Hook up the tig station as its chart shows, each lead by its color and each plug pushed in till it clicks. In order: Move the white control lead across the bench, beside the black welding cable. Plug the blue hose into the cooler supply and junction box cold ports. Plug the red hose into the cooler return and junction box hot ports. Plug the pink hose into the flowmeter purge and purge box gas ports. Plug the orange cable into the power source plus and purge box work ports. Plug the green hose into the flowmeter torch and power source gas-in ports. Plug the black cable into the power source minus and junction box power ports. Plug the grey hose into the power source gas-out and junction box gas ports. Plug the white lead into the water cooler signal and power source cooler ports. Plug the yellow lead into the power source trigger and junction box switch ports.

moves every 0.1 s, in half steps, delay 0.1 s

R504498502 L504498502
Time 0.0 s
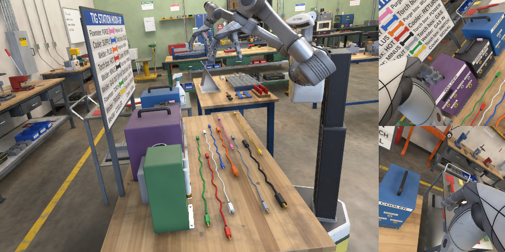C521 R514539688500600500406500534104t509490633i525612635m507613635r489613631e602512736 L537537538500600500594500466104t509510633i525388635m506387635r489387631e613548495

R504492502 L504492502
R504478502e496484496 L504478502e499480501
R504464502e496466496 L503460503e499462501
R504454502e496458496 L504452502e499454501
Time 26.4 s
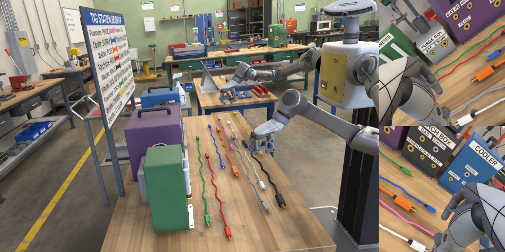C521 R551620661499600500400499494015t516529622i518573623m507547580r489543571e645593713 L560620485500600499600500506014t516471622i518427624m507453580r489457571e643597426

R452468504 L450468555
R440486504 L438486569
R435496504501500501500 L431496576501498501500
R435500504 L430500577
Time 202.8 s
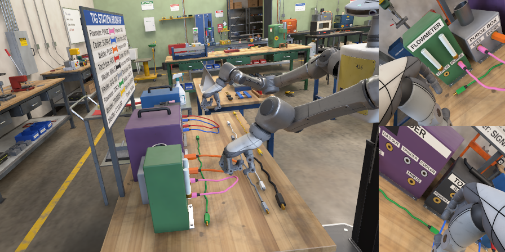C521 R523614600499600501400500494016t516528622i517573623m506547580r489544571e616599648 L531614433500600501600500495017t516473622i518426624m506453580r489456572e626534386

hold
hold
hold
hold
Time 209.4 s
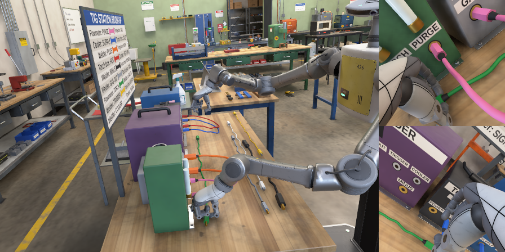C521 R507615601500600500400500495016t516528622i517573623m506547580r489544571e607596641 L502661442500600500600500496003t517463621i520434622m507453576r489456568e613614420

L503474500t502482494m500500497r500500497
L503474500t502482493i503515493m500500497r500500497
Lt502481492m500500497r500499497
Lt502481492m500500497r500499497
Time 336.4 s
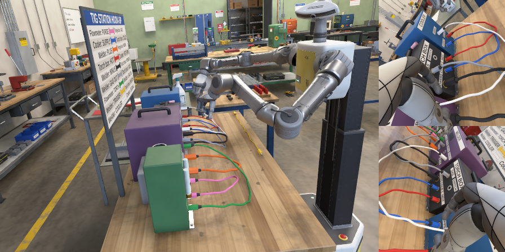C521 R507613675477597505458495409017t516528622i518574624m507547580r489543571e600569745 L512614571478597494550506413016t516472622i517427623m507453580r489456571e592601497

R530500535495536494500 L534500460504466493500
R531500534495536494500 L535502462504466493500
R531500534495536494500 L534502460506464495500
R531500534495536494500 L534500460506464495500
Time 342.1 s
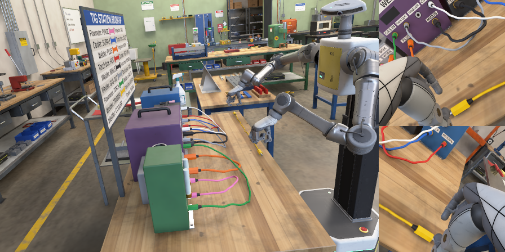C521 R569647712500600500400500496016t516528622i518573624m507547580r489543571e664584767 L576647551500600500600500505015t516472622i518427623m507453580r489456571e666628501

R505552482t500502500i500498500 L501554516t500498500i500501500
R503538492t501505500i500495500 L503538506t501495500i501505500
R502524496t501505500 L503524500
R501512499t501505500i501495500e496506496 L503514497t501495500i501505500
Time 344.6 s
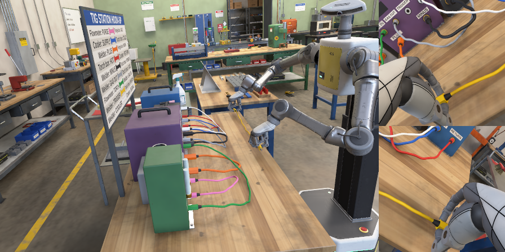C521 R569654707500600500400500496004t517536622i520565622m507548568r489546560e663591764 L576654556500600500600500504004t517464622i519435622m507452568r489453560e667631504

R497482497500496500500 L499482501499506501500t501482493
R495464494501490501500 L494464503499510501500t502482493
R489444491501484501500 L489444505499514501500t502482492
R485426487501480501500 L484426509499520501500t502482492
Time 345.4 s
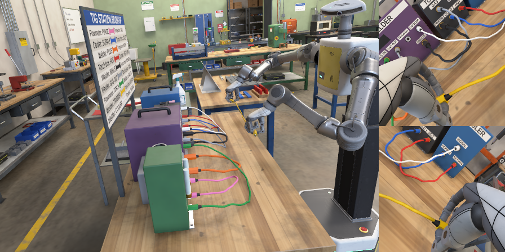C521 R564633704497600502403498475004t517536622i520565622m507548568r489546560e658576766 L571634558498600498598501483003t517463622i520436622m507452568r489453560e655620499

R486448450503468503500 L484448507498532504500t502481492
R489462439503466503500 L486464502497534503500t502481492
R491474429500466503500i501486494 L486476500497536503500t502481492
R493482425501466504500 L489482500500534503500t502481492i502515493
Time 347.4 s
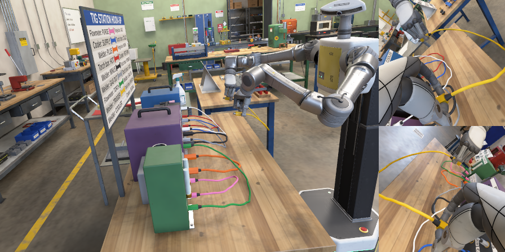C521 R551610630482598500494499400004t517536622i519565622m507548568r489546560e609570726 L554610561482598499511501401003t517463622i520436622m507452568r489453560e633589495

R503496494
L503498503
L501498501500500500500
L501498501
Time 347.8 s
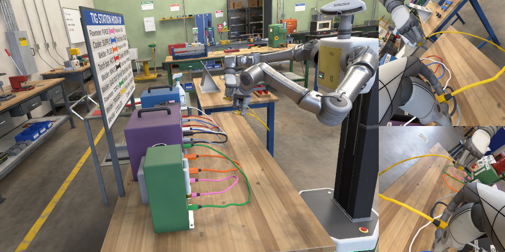C521 R551609629481598499497498400004t517536622i519565622m507548568r489546560e609570725 L554609561482598499509501400003t517463622i520436622m507452568r489453560e633589495

hold
hold
R503500503 L503498503
hold
L503498503
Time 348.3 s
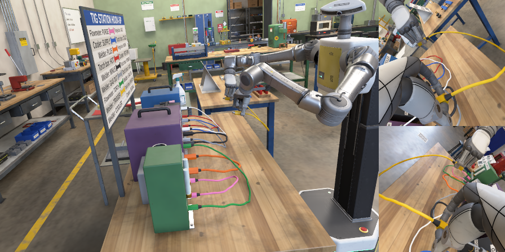C521 R551610629481598499497498400004t517536622i519565622m507548568r489546560e609571726 L554610561482598499509501400003t517463622i520436622m507452568r489453560e633589495

hold
hold
hold
B504500500
B513500500
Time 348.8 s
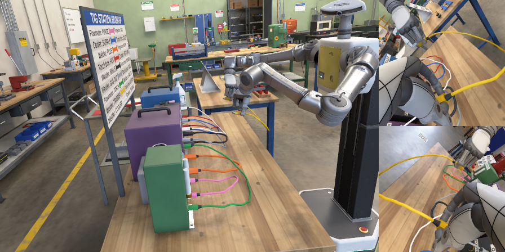C521 R551609629481598499497498400004t517536622i519565622m507548568r489546560e608571726 L554609561482598499509501400003t517463622i520436622m507452568r489453560e632589496

B524500500
B532501500
B539501500
B543500500
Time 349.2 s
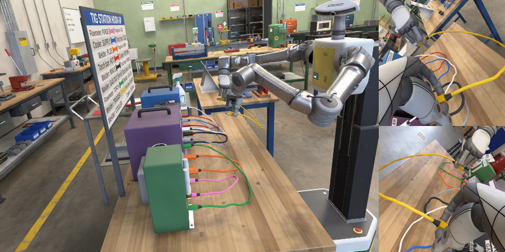C521 R537610628482598499497498400004t517536622i519565622m507548568r489546560e595571724 L540610561482598499509501400003t517463622i520436622m507452568r489453560e619589495

B544500500
B542501500
B539501500
B533500500
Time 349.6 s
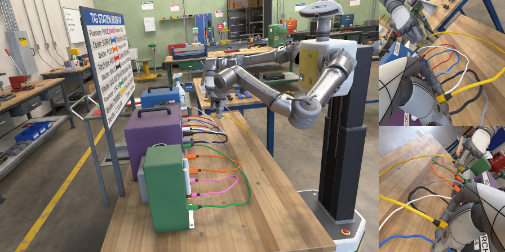C521 R519610627482598499497498400004t517536622i519565622m507548568r489546560e577571724 L522610560482598499509501400003t517463622i520436622m507452568r489453560e601589494

B524500500
B514500500
Lt504480492i501515494
L510494502
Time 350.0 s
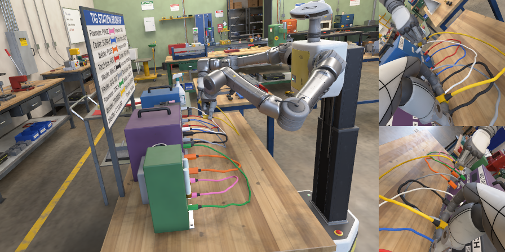C521 R512610627482598499497498400004t517536622i519565622m507548568r489546560e570570724 L515610559482598499509501400003t517463622i520435622m507452568r489453560e594589493

hold
hold
hold
Rt503519492i502487495
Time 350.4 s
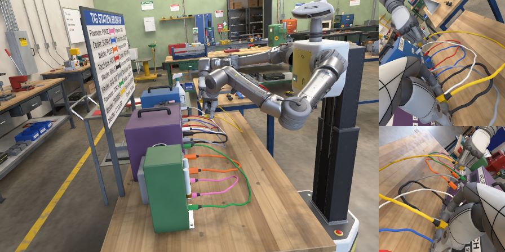C521 R512610627481598499497498400004t517536622i519565622m507548568r489546560e570571723 L516610559482598499509501400003t518463622i519435623m507452568r489453560e594589493

hold
hold
Rt503519492i503484493
hold
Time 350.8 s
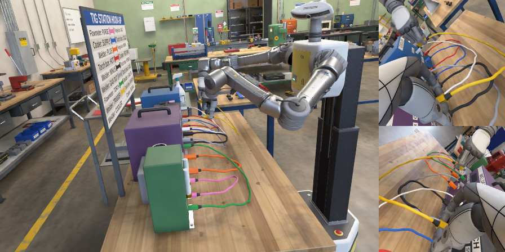C521 R512610627481598499497498400003t518538622i519565623m507548568r489546560e570571723 L516609559482598499509501400003t518463622i519435623m507452568r489453560e594589493

hold
R493506501 L493506501
R483514499 L483514499
R469524499 L468524498
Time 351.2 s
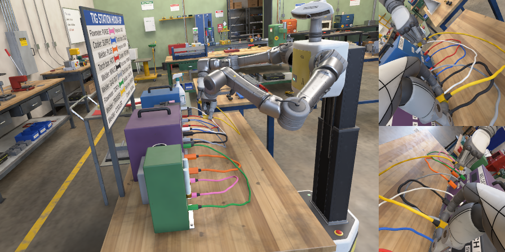C521 R510611627482598499497498400003t518538622i519565623m507548568r489546560e570571722 L514611559482598499509501400003t518463622i519435623m507452568r489453560e594590494

R458534499 L456532497
R452542498 L451542497
R452546498 L451548497
R459544500 L459546497
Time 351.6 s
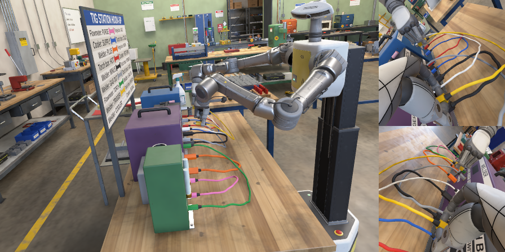C521 R500620626482598499497498400003t518538622i519565623m507548568r489546560e567576716 L503621558483599500508501400003t518463622i519435623m507452568r489453560e589592501

R470542500 L469542499
R480536499 L480536499
R489528500 L487528501
R493520501 L492520500
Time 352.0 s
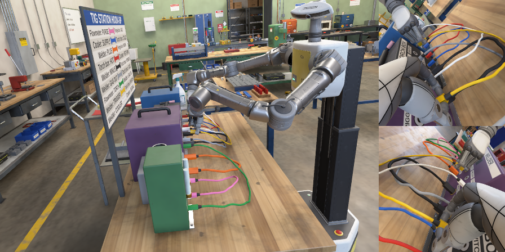C521 R494628626482598499497498400002t518539621i518566623m507548568r489546560e566579712 L497628558483598500508501400003t518463622i519435623m507452568r489453560e587593505

R496512501 L496512501
hold
R503500500
hold
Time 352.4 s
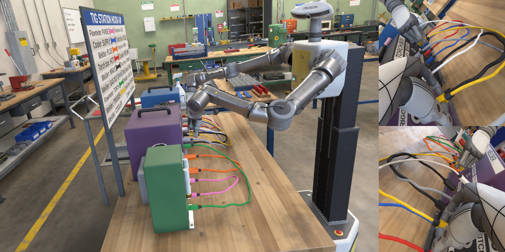C521 R493631626482598499497498400002t518539621i518566623m507548568r489546560e566581710 L496631558482598499509501400003t518463622i519435623m507452568r489453560e586594506

L503498500
hold
R500498500 L501498501
R493498501503496497500t502517493i503483492 L496498501499502499500
R487498501503492497500 L487498501499504499500
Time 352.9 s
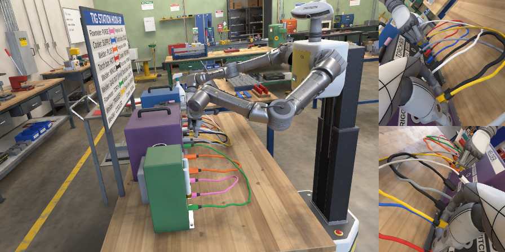C521 R493631626482598499497498400002t518538621i518566623m507548568r489546560e565580709 L496631558482598499508501400003t518463622i519435623m507452568r489453560e585594507

R482498501503492497500 L484498501499504499500
R483498499502494496500 L483498502
R486498500 L484498501
R489496500 L489496500500500500500t503482492i503517492
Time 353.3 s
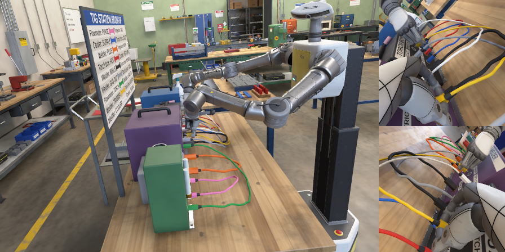C521 R489631626485599500503500400002t518538621i518566623m507548568r489546560e563579703 L492632558483599499506500400003t518462622i518435623m507452568r489453560e582592511

R494492500 L494492500
R499488501 L499488501
R499486501500500503500 L499486501
R497488503 L497488500
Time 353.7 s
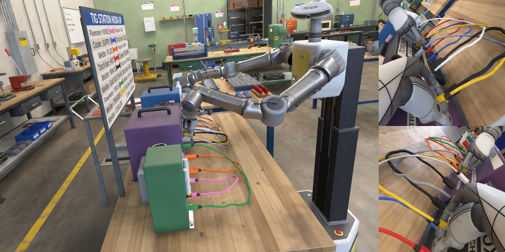C521 R487630626485599500503500400002t518538621i518566623m507548568r489546560e562578702 L490630558484599499506500400003t518462622i518435623m507452568r489453560e580590512

R496490501501500504500 L496490501498500504500
R496494501500500506500 L496492501500500506500
hold
Rt502517493 L499496501500500503500t502483493
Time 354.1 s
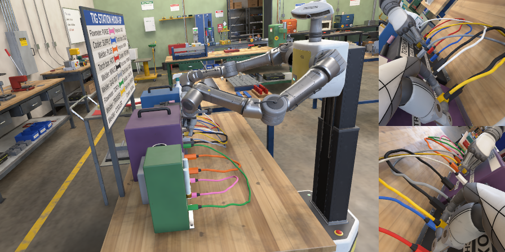C521 R487629626482598500503500400002t518538622i518566623m507548568r489546560e562578702 L490629558482598499506500400002t518462621i518435623m507452568r489453560e580590512

R499496501t502517493
Rt502517493 L500498500
Rt502517493
R499496501500500503500t503525488i505476486 L500496500500500503500t503475488i505524486r500501500
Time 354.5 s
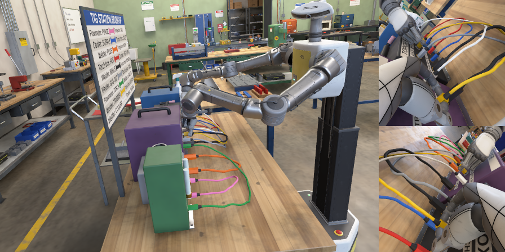C521 R486629626482598500503500400002t518538622i518566623m507548568r489546560e563578702 L489629558481598499506500400003t518462621i518435623m507452568r489453560e581590512

R500496503500500508500t504530484i507471481 L501496501498500507500t504470484i506529481
R501496501500500514500t504531483i507470480e502500511 L501496501498500513500t505468483i507530480
R500494500498500516500t504532483 L501496501499502517500t504468483
R497492500500500514500t504532483i506471481 L499496501500502514500t504468483
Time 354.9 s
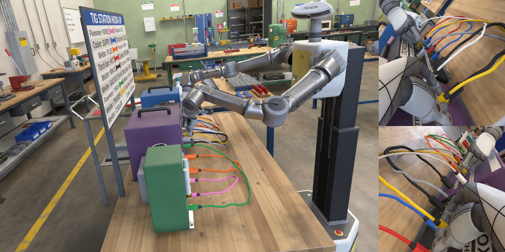C521 R486629626477597500503501400002t518538622i519565623m507548568r489546560e563578705 L489629558477597498506499400002t518462621i519436623m507452568r489454560e582592510

R493494501498500510500t504532483 L493496501500500508500t504468484
R489494500t504532483 L487496501t504468483
R483494499t505532483 L483496499t504468483
R480494497t504532483 L482496501t504468483
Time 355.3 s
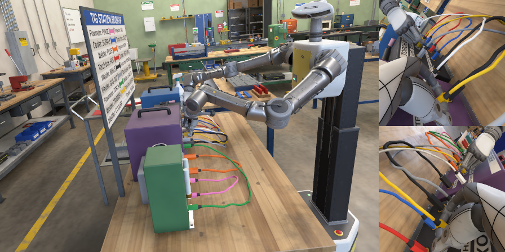C521 R486629626472596499503500400002t518538622i520564622m507548568r489546560e564579706 L488630558471596498505500400002t518462622i519436623m507452568r489454560e583593510

R479496498500500503500t504532483 L479496501t504468483i506529481
R484496498t504532483 Lt504468483
Rt504532483 L486496500500500503500t504468484i506529481
Rt504532483 Lt504468484
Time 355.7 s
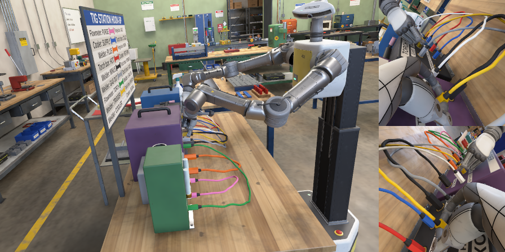C521 R484629626471596499503500400002t518538622i520564622m507548568r489546560e563579704 L487629558470596498505500400002t518462621i519436622m507452568r489454560e582593511

Rt504532483 L486498500t504468484
Rt504532483 Lt504468484r500499500
Rt502519492i503482491 Lt502481493i503518491
R486496500t500502500i500498500 L487498501t500498500i500502500r500501500
R490496501t500499500i501500500 L490498498t500501500i501500500r500501500
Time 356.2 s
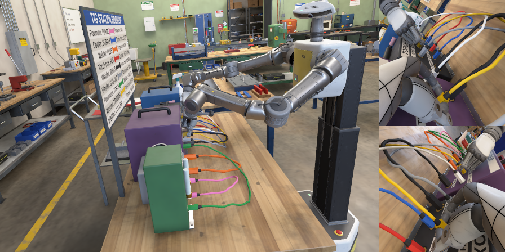C521 R484629625471596499503500400003t518537622i519564622m507548568r489546560e563579704 L487629558470595498505500400003t518463622i519436622m507452568r489453560e582593511

R496498501500500500500i501500500 L496500498i501500500
R503496503t500500499i501500499 L503498500i500500499
R508492503t500499500 L508494500500498497500t500501500
R516486502500502497500t500496500i500503499 L516486499t499504500i499496500
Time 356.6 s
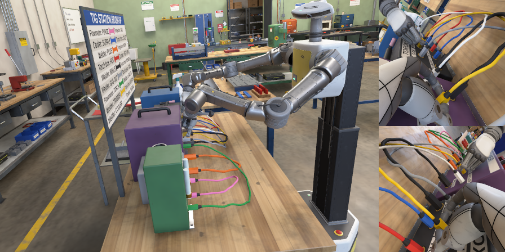C521 R484629625470596499503500400006t517535622i520567623m507548568r489546560e564579706 L487629558469595498505500400006t517465622i519433623m507452568r489454560e583593509

R525474504t499492500i499507500m500499505r500498505 L525474501t499508500i499493500m500501505r500500504
R538462503t499494500i498508500m500500506r500499506 L538462503t499506500i498492500m500502508r500501508
R551454504i498504501m500500507r500499506 L549452503i499496500m500502508
R561450506500498500500i499500501m500500506r500499506 L562450502501504499500i500500501m500500506r500501506
